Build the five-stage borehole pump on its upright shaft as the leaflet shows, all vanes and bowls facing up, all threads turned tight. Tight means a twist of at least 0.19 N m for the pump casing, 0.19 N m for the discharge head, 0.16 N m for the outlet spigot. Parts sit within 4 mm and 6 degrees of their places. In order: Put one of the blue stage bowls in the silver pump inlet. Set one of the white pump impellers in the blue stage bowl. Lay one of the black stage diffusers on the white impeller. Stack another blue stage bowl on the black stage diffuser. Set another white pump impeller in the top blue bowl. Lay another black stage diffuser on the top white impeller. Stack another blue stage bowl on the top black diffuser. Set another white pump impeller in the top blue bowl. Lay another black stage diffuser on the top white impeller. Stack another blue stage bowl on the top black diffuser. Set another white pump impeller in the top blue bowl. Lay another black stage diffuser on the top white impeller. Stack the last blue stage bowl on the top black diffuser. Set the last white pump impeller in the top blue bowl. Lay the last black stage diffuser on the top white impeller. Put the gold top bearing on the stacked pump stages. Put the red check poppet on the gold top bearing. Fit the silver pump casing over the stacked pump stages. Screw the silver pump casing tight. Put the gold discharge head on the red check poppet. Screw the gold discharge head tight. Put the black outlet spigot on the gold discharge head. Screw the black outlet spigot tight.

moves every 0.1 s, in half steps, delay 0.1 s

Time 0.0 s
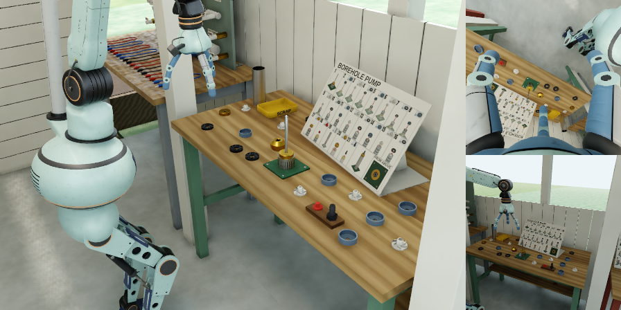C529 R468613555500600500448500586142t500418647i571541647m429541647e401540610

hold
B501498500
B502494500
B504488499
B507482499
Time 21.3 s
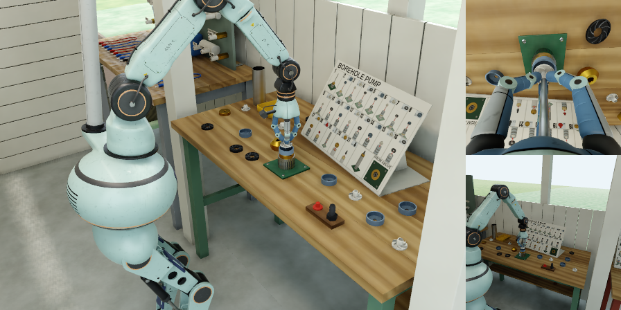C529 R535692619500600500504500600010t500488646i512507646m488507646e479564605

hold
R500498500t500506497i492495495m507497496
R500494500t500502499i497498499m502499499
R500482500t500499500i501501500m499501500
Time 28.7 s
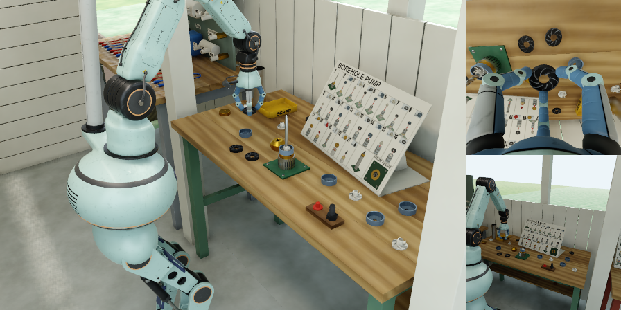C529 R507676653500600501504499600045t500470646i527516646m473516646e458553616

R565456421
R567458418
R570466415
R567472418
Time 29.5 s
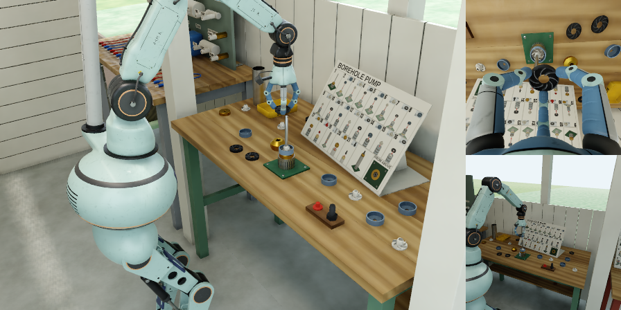C529 R533664621499600500505500600045t500470646i527516646m473516646e464552602

R509500489
hold
hold
hold
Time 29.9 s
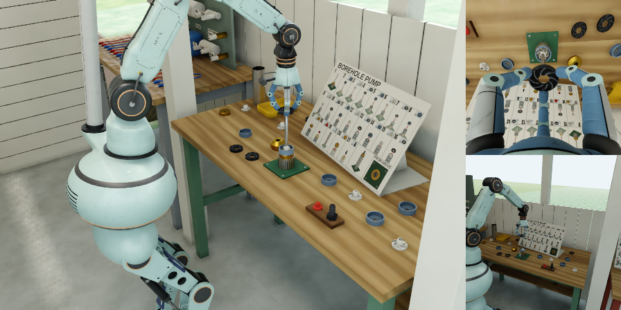C529 R535664619500600500505500600045t500470646i527516646m473516646e465552601

hold
R500504500
R500510497
R500514497
R500514500
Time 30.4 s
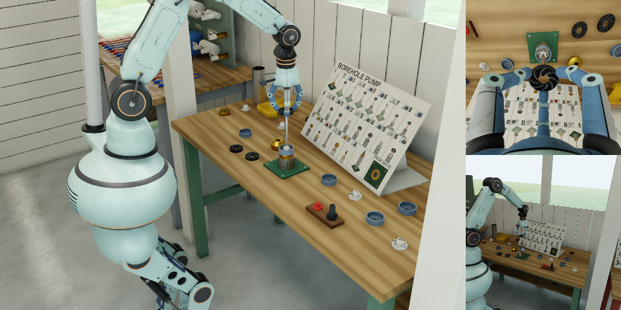C529 R535665619500600500505500600045t500470646i527516646m473516646e466553601

R500516500
R500520500
R500532500
R500550500
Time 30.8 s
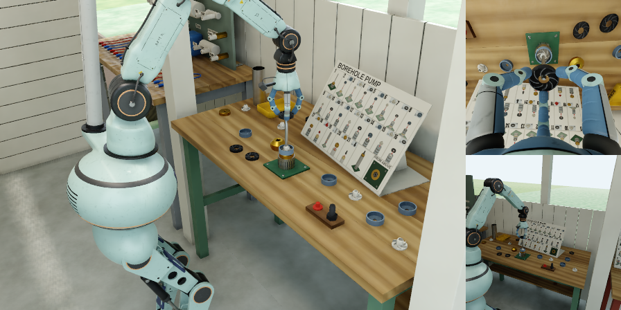C529 R535668619500600500505500600045t500470646i527516646m473516646e467554602

R500572500
R502586501
R502578501
R500562500
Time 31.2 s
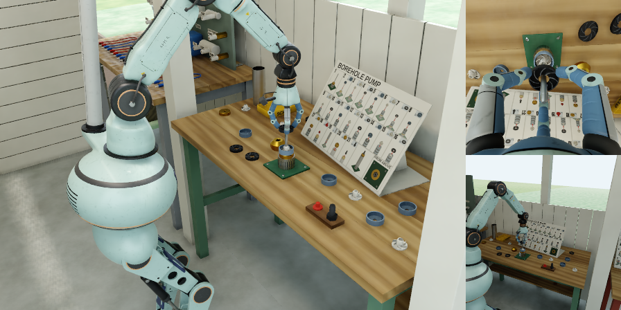C529 R535685619499600500505500600045t500470646i527516646m473516646e476561604

R498540499
R498524499
hold
hold
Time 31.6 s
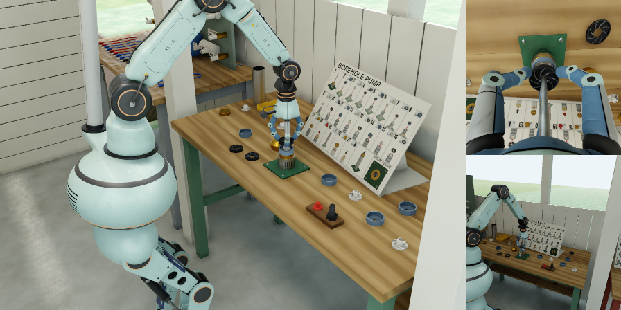C529 R535692619500600500504500600045t500470646i527516646m473516646e479564605

hold
R500502500
Rt500507498i491494497m510495497
R500498500t500502499i497498499m503498499
R500494500t500499500i501501500m499500500
R500484500t500497500i503502500m497502500
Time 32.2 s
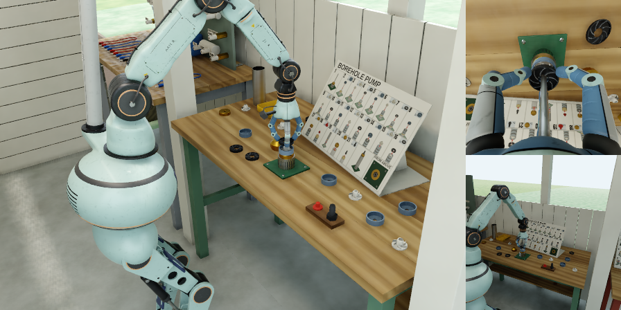C529 R535692619500600500505500600047t500469646i527516646m473516646e479564605

R500472500t500495500i504503500m496503500
R500452500t500484500i513507500m486508500
R500432500t500487500i511506500m489506500
R499412502i508504500
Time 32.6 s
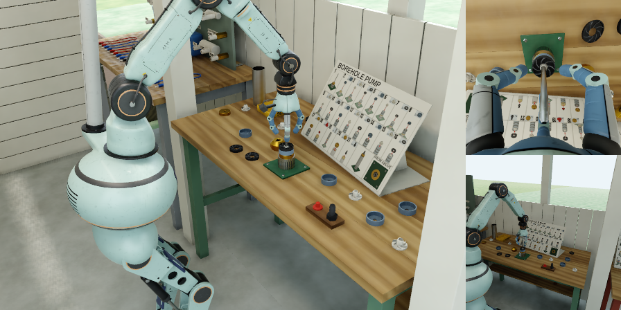C529 R535684619500600500505500600066t500459647i535521646m465521646e476561604

R497400508
R484414530
R471442559
R463484578
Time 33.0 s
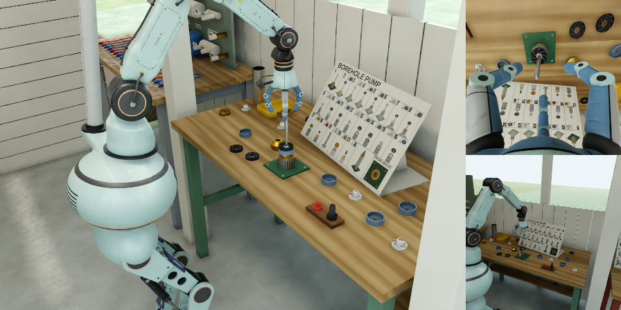C529 R532665623500600500505500600076t500454646i540523646m460523646e465553602

R459520587
R459546587
R458554585
R458558582
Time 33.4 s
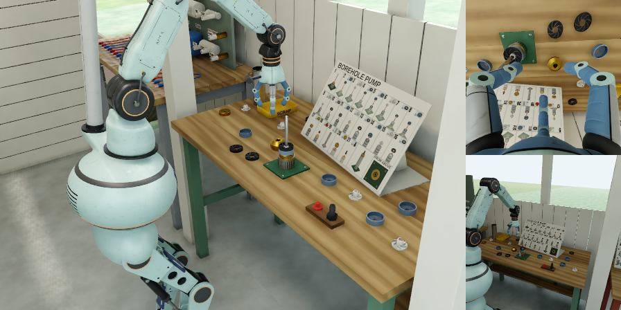C529 R524670642500600499505501600077t500454646i540523646m460523646e463553609

R461558581
R461562581
R459562580
R459562580
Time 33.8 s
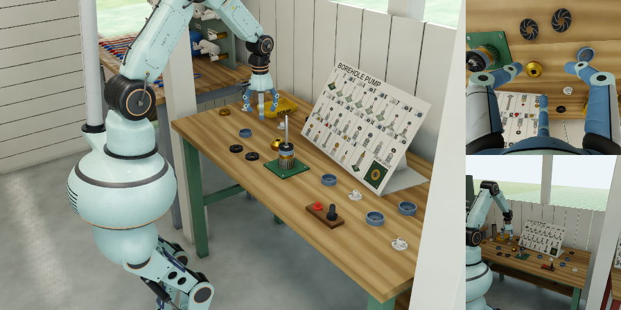C529 R515683659500600499505501600077t500454646i540523646m460523646e466559620

R461560581
R462560580
R463560578
R466550565
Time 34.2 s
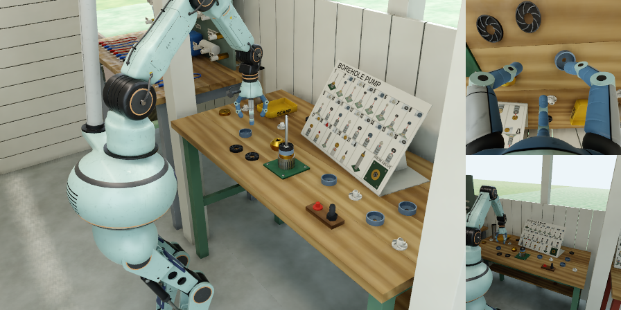C529 R506698679500600499505501600077t500454646i540523646m460523646e467571636

R475538551
R481528536
R490518523
hold
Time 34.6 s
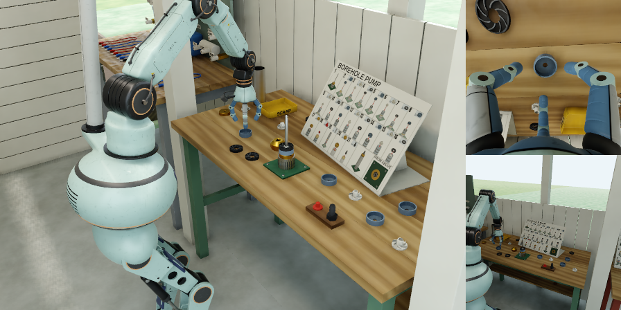C529 R502704687500600500505500600077t500454646i540523646m460523646e467576641

hold
hold
R500500500
R500504500t500505500i496498500m504497500
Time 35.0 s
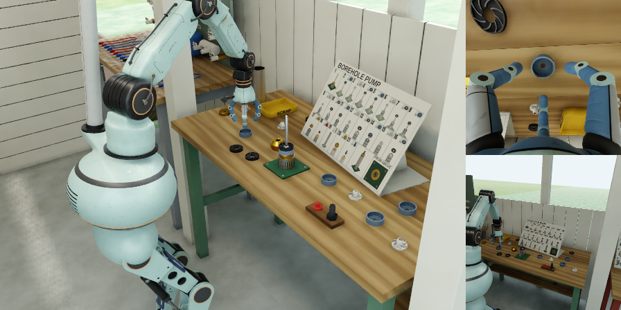C529 R501705688500600500505500600077t500454646i540523646m460523646e467577642

R498522499
R500540497t500505500i496498500m504497500
R500548497t500505500i496498500m504498500
R501544498t500505500i496498500m504498500
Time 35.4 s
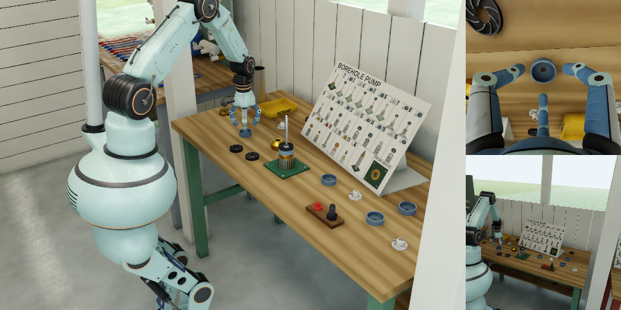C529 R501711687500600500505500600067t500459647i537521646m464521646e468579643

R500530500t500505500i496498500m504498500
R500518500t500505500i496498500m504498500
R500508500t500505500i496497500m504498500
Rt500505500i496497500m504498500
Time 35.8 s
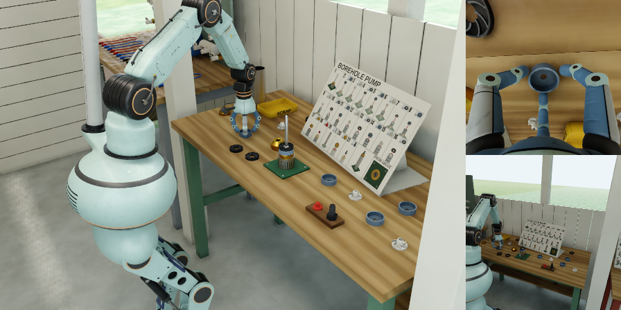C529 R501716687500600500504500600057t500465647i532519646m468519646e470584645

Rt500505500i496497500m504498500
Rt500505500i496498500m504498500
Rt500501500i499500500m504498500
Rt500502499i497498499m503498499
Rt500506498i492495498m507495498
Rt500510497i487492496m512493496
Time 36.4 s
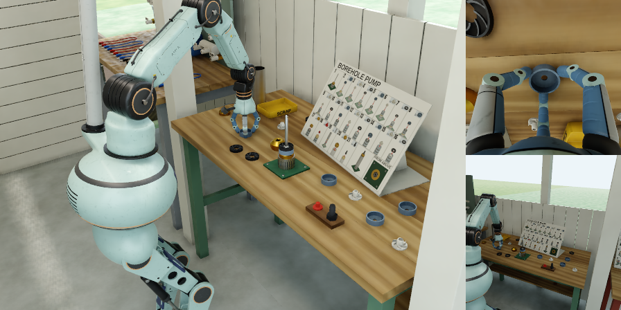C529 R501717687500600500504500600048t500470647i529517647m472517646e470584645

R500498500t500510497m512493496
R500494500i488493496
R500486500
R501472496
R506458489
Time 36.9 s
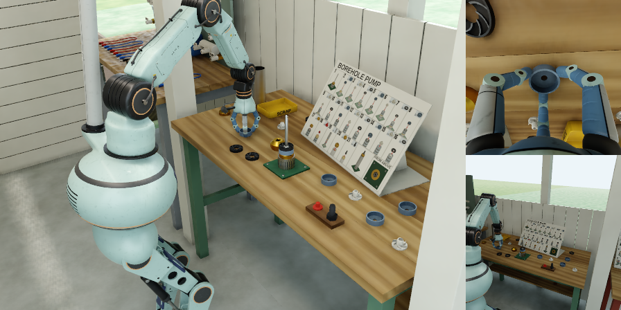C529 R501714687500600500504500600046t500471646i528516646m472516646e469582644

R515448471
R523440452
R531434435
R534434428
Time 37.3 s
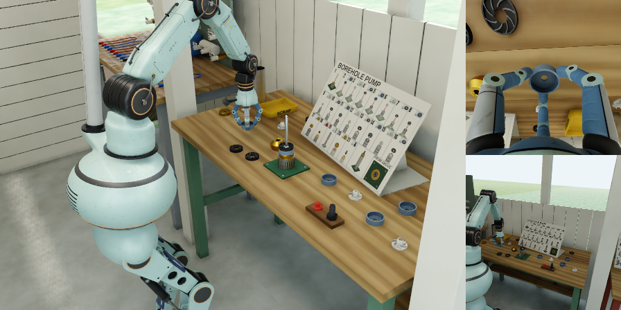C529 R505703680500600500504500600046t500471646i528516646m472516646e468572635

R538432423
R539432421
R539430421
R540432424
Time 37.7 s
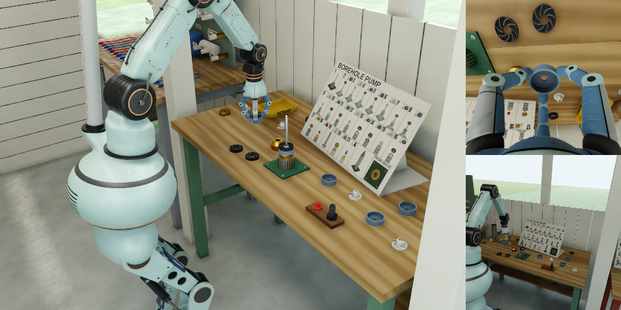C529 R512690665500600501504499600046t500471646i528516646m472516646e467563625

R538432423
R539432421
R539436421
R541442420
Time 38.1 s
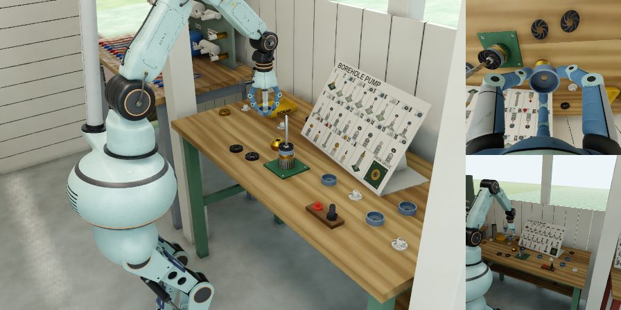C529 R522673646500600501505499600046t500471646i528516646m472516646e463554611

R543452414
R544460412
R539472421
R533484436498500499500
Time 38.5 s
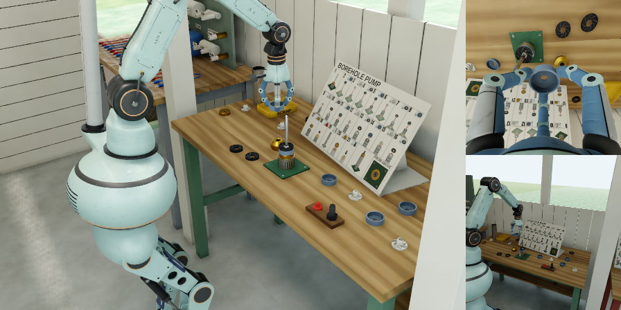C529 R529664630500600501505499600046t500471646i528516646m472516646e463552605

R522496456
R514500476
R506500489
hold
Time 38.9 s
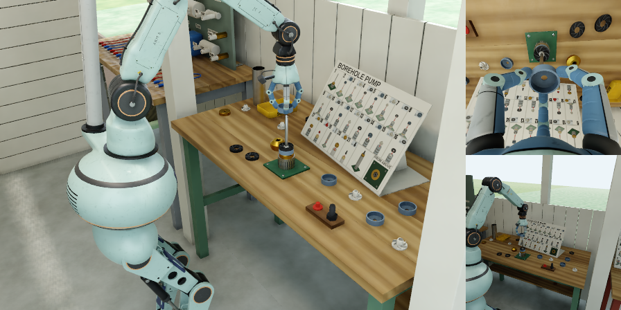C529 R535662619500600500505500600046t500471646i528516646m472516646e464552601

hold
hold
R500508500
R500514497
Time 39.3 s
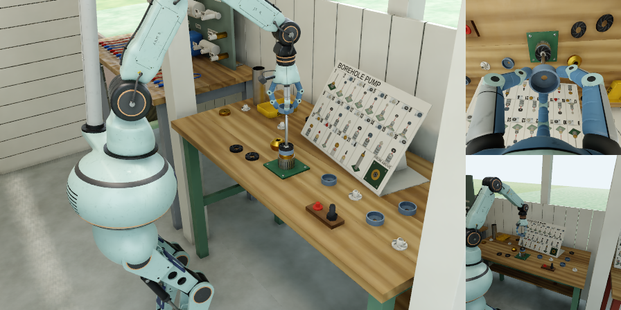C529 R535662619500600500505500600046t500471646i528516646m472516646e464552601

R500516497
R501516498
R500518500
R500522500
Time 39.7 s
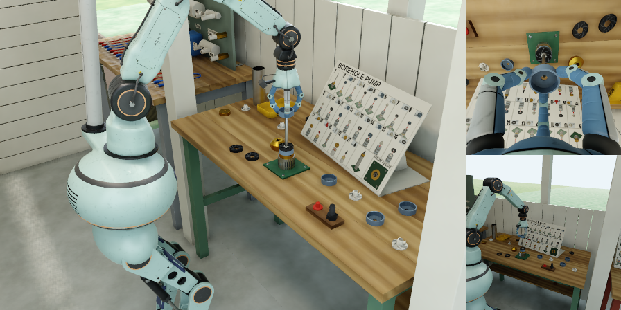C529 R535666619500600500505500600046t500471646i528516646m472516646e466553601

R500534500
R500550500
R500572500
R502588501
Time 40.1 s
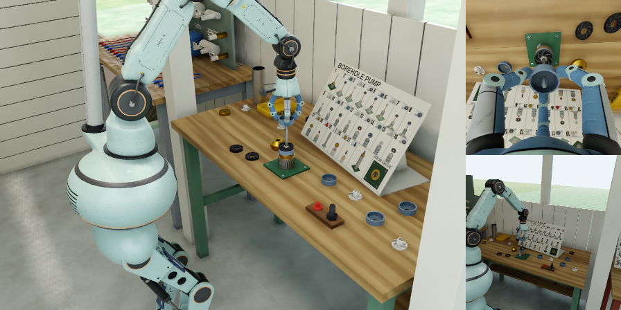C529 R535675619500600500505500600046t500471646i528516646m472516646e469555602

R500582500
R500564500
R500540500
R500524500
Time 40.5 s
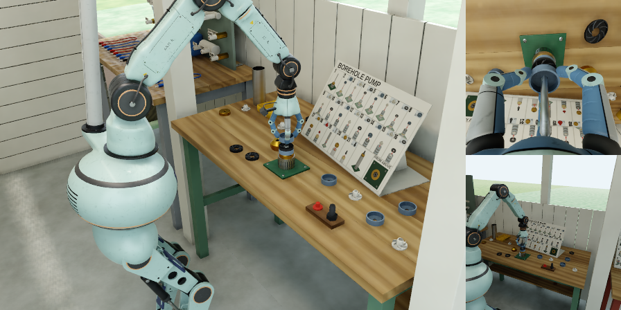C529 R535690619500600500504500600046t500471646i528516646m472516646e477563605

R500510500
hold
hold
R500498500t500507498i491495497m509496497
R500494500t500502499i497498499m503499499
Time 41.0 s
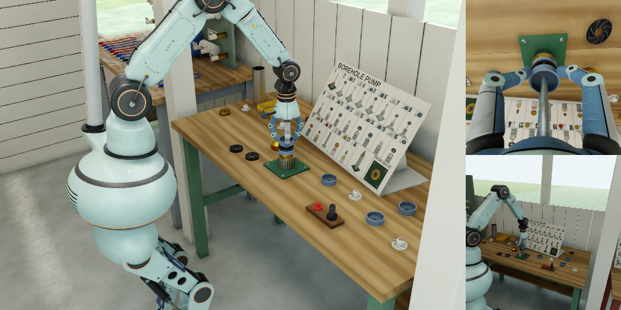C529 R535692619500600500504500600046t500471646i528516646m472516646e479564605

R500482500t500499500i501501500m499500500
R500470500t500497500i503502500m497501500
R500450500t500495500i504502500m496502500
R500428500t500491500i506504500m494504500
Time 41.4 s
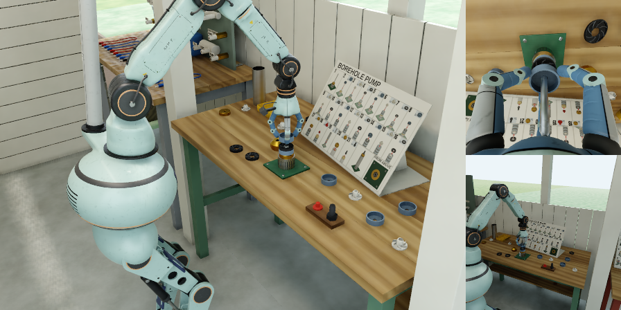C529 R535688619500600500505500600051t500468647i530517647m470517646e477562605

R499408502t500493500i503502500m496502500
R498400509t500496500m498501500
R502416540
R504444572
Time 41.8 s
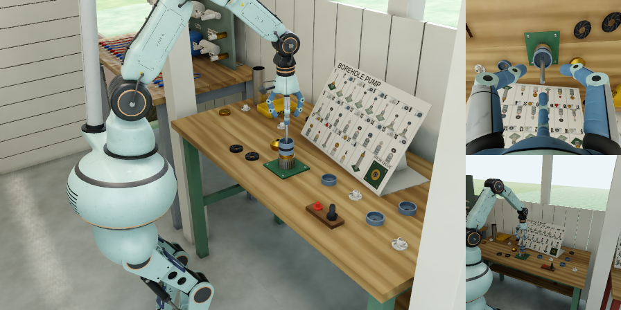C529 R535666622501600500505500600062t500461647i534520647m466519647e466553603

R507488595
R506524602
R506544602
R507552597
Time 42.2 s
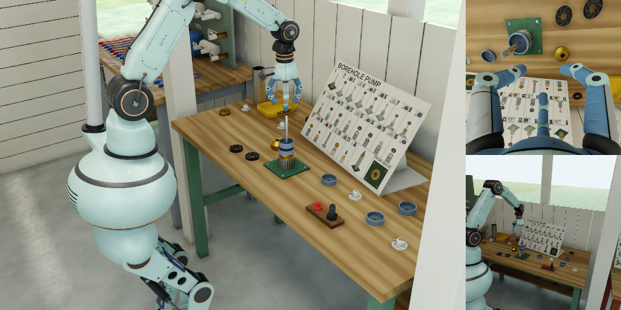C529 R536667641500600499505501600062t500461647i534520647m466519647e468557609

R507556597
R505556596
R504558595
R505560596
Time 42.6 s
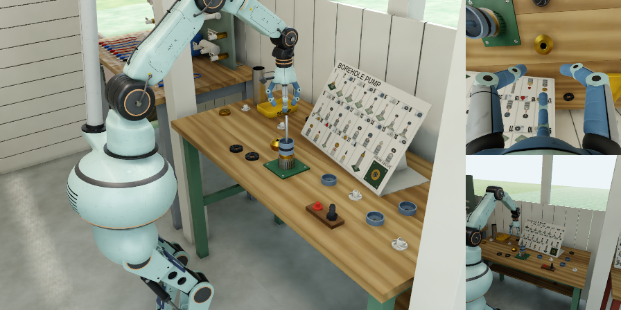C529 R538681664500600499505501600062t500461647i534520647m466519647e477571624

R505558596
R507556595
R507558595
R506558592
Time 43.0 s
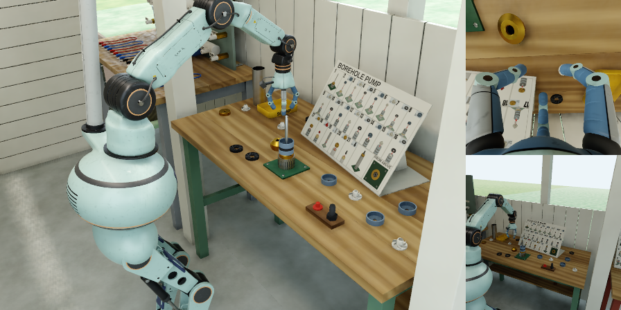C529 R539691682500600499505501600062t500461647i534520647m466519647e480583634

R503550579
R504538562
R503526541
R503516525
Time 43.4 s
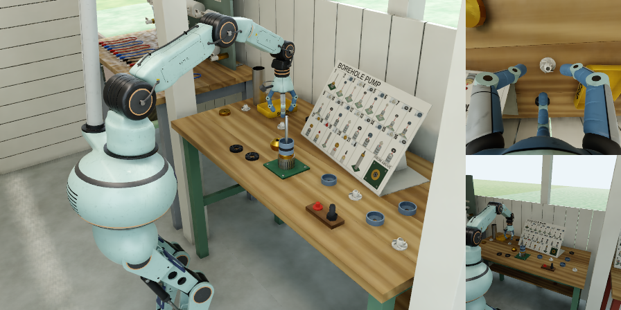C529 R540702699500600499505501600062t500461647i534520647m466519647e482603645

R503506512
R500502503
hold
hold
